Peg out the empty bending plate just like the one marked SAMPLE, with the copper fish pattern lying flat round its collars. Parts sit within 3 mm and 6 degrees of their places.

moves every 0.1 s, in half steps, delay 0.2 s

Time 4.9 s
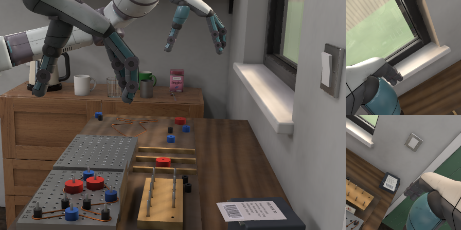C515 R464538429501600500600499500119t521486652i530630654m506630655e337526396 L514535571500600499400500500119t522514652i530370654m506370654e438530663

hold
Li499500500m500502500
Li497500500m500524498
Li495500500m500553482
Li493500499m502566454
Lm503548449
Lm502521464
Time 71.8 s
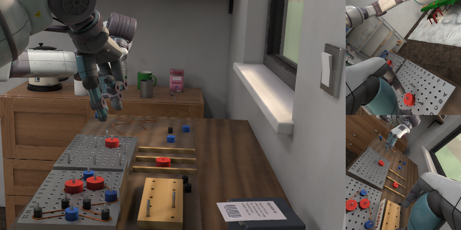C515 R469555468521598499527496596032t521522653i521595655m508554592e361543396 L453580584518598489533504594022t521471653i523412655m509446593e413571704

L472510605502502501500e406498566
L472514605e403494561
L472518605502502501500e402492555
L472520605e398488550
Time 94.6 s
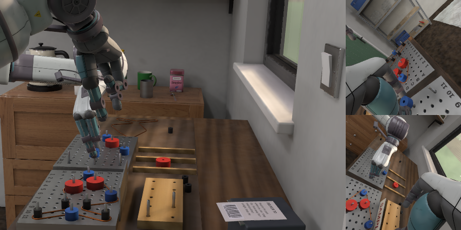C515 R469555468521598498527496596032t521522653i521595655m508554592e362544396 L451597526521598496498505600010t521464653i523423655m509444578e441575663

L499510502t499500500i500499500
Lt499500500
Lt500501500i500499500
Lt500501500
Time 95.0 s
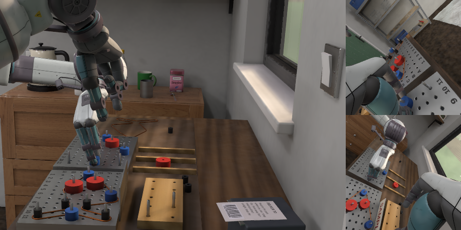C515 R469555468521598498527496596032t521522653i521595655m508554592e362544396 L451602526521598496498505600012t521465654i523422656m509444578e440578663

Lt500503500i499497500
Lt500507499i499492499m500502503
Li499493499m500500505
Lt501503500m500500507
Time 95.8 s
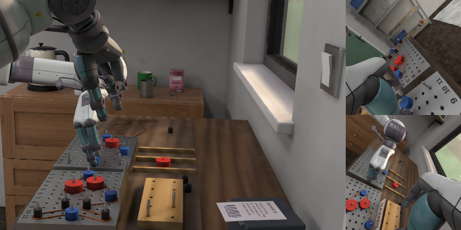C515 R469555468521598498527496596032t521522653i521595655m508554592e362544396 L452602526521598496498505600021t521471653i522414655m509445587e440578663

L498432513i500502500m499500500
L496428537t499502501i499499501m500500501
L492432563t500500501
L490444586i500499500e466470572
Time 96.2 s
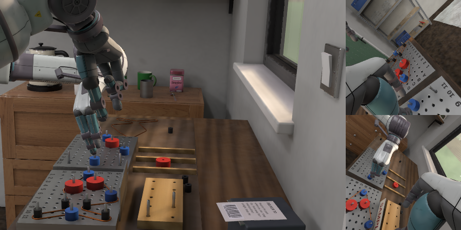C515 R469555468521598499527496596032t521522653i521595655m508554592e362543396 L451592527521598496498505600015t522467653i523418655m508446592e441572664

L490458596t500499500e456478582
L488472600e448490586
L488482602e442498589
L489490605e434500588
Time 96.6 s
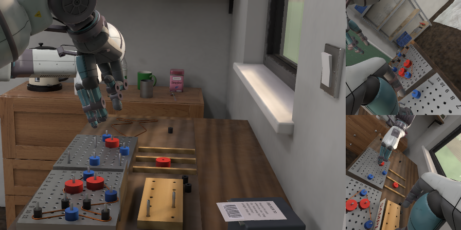C515 R469555468521598499527496596032t521522653i521595655m508554592e362543396 L449580543521598496498505600015t522467654i523417655m509446593e434566678

L488494607e427504588
L486498606e422504582
L486502606503500502500e418502581
L488506607e411502579
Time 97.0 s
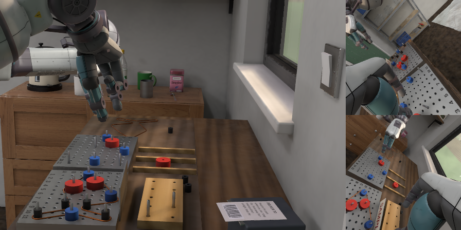C515 R469555468521598499527496596032t521522653i521595655m508554592e362544396 L447577565522598495498505600015t522467654i523417655m509446593e421566697

L488508607e405502575
L488512607e397500572
L486512606
L487518604
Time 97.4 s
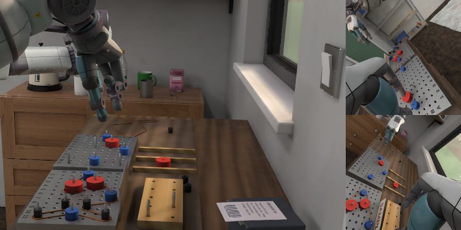C515 R469555468521598499527496596032t521522653i521595655m508554592e362543396 L444578587521598496498505600015t522467654i523417655m509446593e401567714

L488518602
L488522602
L487524604
L488528602
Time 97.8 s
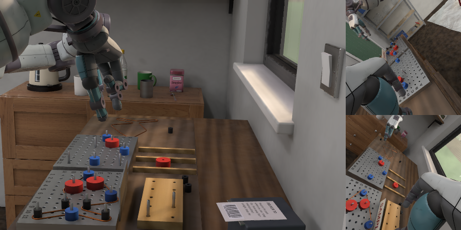C515 R469555468521598499527496596032t521522653i521595655m508554592e361543396 L441581609521598496498505600015t522467654i523417655m509446593e378566727

L488530600
L489536595
L488542592
L490546576
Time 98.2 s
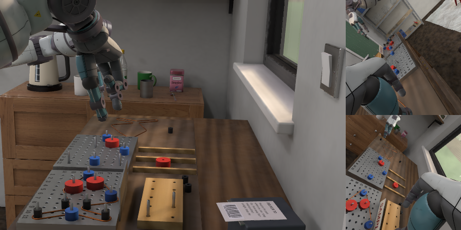C515 R469555468521598499527496596032t521522653i521595655m508554592e361543396 L438586631521598496498504600015t522467654i523417655m509446593e353562735

L493546559
L496542537
L497536518
L499524504
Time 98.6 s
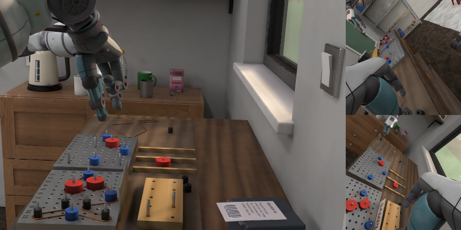C515 R469555468521598499527496596032t521522653i521595655m508554592e361543396 L436596648521598496498504600015t522467654i523417655m509446593e336555737

hold
L500500500
hold
L500500500
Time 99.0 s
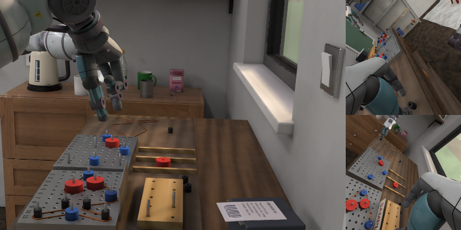C515 R469555468521598499527496596032t521522653i521595655m508554592e362543396 L436601650521598497498504600015t522467654i523417655m509446593e334554737

L500508500
L500516500
L500522500
L500524500t500498500i500501500
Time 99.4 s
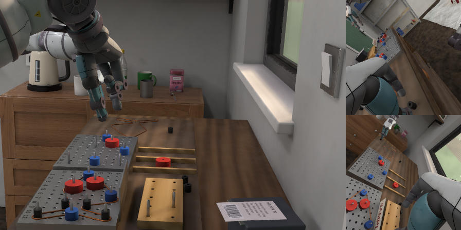C515 R469555468521598498527496596032t521522653i521595655m508554592e362543396 L436601650521598497498504600015t522467654i523417655m509446593e334554737

L500520500t500495500i500505500
L500514500t500494500
Lt500495500i501506500
Lt500495500i501506500
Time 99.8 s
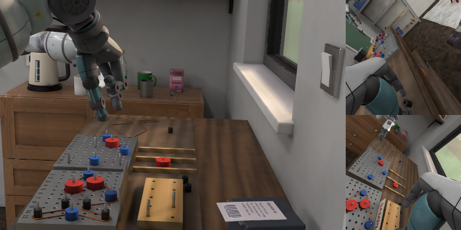C515 R469555468521598498527496596032t521522653i521595655m508554592e362543396 L436606650521598497498504600013t522465654i523418655m509446593e334554737

Lt500495500i501505500
Lt499495500i500506500
Lt500498499i500503499
L500490497t501495498i501506498m500500498
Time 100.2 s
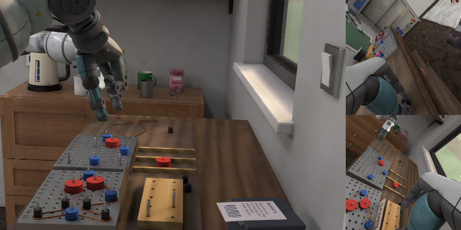C515 R469555468521598498527496596032t521522653i521595655m508554592e362543396 L436607650521598497498504600003t522459654i524425655m509446593e334554737

L501476491t501493497i501507497m500501496
L502466467t501492498
L500464438t501492498i501507498m500500496
L500466414m500500496
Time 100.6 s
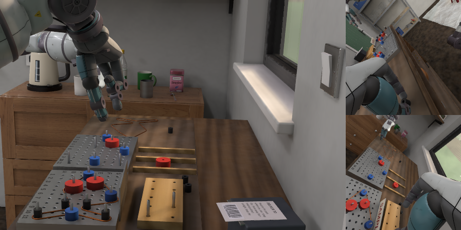C515 R469555468521598498527496596032t521522653i521595655m508554592e362543396 L436604649521598497498504600002t521459653i524427655m509446591e334554737

L500468400m500500496e583538493
L501472392t502492498m500500496e595538487
L500474390e607534478
L497478390m500500496e613534470
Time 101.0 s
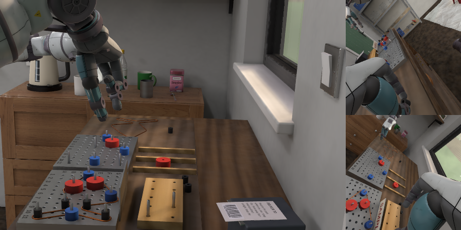C515 R469555468521598498527496596032t521522653i521595655m508554592e362543396 L436597633521598497498503600001t521458653i524427655m509446586e348561736

L497480390e616528462
L499482388e619524454
L500482390m500499498e620520446
L499484388e621518437
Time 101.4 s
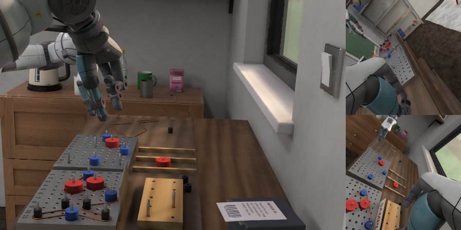C515 R469555468521598498527496596032t521522653i521595655m508554592e362543396 L436592609520598497498503600001t521458653i524427655m509446581e372568730

L499486388e618508427
L499486388t503492498m500499499
L499486388
L497490390
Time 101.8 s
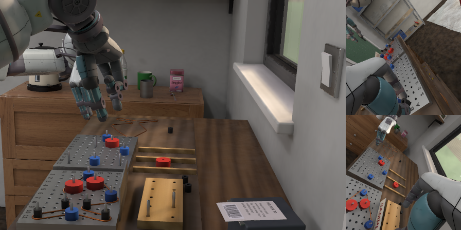C515 R469555468521598498527496596032t521522653i521595655m508554592e362543396 L435589585520598497498503600002t521458653i524427655m509445579e399571716

L499494388e595496405
L499494388e587490402
L499496388e580494398
L499502391e570498398
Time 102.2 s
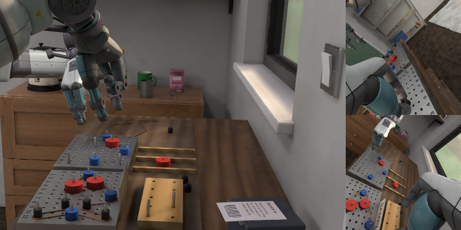C515 R469555468521598498527496596032t521522653i521595655m508554592e362543396 L435587562520598497498503600002t521458653i524427655m509445579e421571695

L499506394e561500401
L500512407e547502413
L500520424496500499500e531510429
L500524451
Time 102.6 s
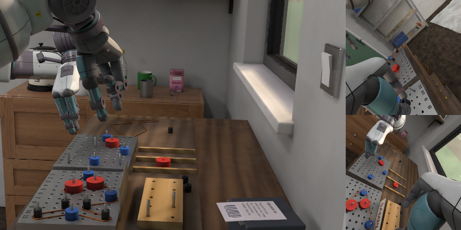C515 R469555468521598498527496596032t521522653i521595655m508554592e362543396 L435587538520598497498503600002t521458653i524427655m509445579e437569673

L500526476
L502518494
hold
hold
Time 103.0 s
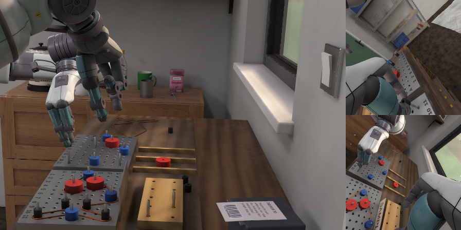C515 R469555468521598498527496596032t521522653i521595655m508554592e362543396 L435591526520598496498504600002t521458653i524427655m509445579e442571662

L500502500
hold
L500504500
L500506500
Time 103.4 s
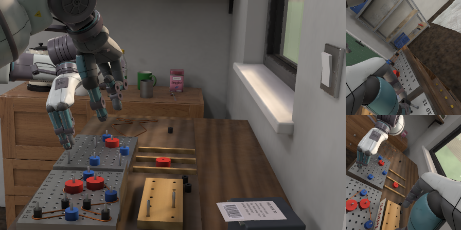C515 R469555468521598498527496596032t521522653i521595655m508554592e362543396 L435592526520598496498505600002t521458653i524427655m509445579e442572662

L500510500
L500512500
L500510500
hold
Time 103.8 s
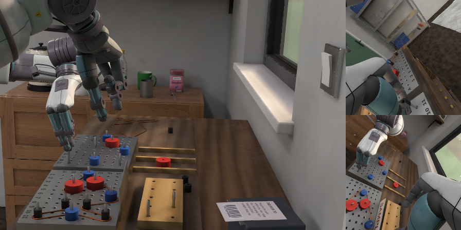C515 R469555468521598498527496596032t521522653i521595655m508554592e362543396 L435594526520598496498505600002t521458653i524427655m509445579e441573662

hold
hold
L500512500
L500526500
L500534500
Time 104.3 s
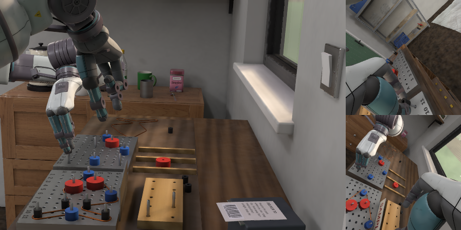C515 R469555468521598498527496596032t521522653i521595655m508554592e362543396 L435595526520598496498505600002t521458653i524427655m509445579e441574662

L500530500t502494499i500505499
L500522500t501498500i500502500
L500510500t500501500i500500499
Li500500499
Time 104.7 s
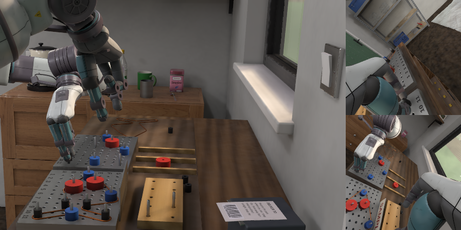C515 R469555468521598498527496596032t521522653i521595655m508554592e362543396 L435601526520598496498505600002t521458653i524427655m509445579e440578663

Lt500501500i500499500
Li500499500
Lt500503500i500497500
Lt500505500i499495500m500501503
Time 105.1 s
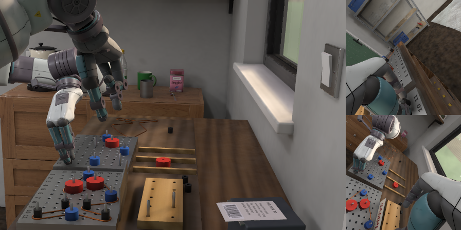C515 R469555468521598498527496596032t521522653i521595655m508554592e362543396 L435602526520598496498505600005t521460653i524425655m509445579e440579663

Li499495500m500500505
Lt500502500m500503507
L500498500m500501508
L500484500m500500505
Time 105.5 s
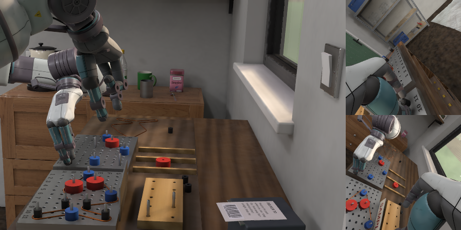C515 R469555468521598498527496596032t521522653i521595655m508554592e362543396 L435602526520598496498505600011t521464654i523421655m509445581e440579663

L502466501t500501500i500499500m500499505
L506446509t501502500i500498500e504458505
L514434522m500500503
L534436546t500501500m499499502
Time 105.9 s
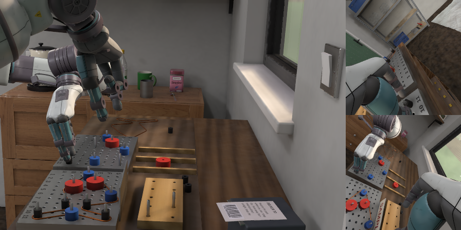C515 R469555468521598498527496596032t521522653i521595655m508554592e362543396 L435599526520598496498505600012t521465653i523419655m509446589e441577663

L549452569502500501500
L560468585
L563480587m500500501
L563490587
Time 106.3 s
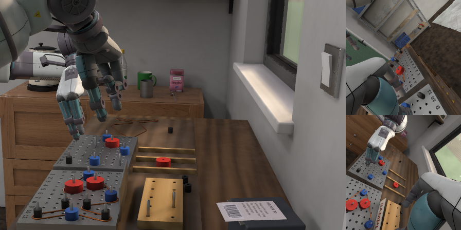C515 R469555468521598499527496596032t521522653i521595655m508554592e362543396 L441586535521598496498505600015t522466653i523417655m508446592e438569671

L562496589
L562502589e455502563
L562506589
L562506589
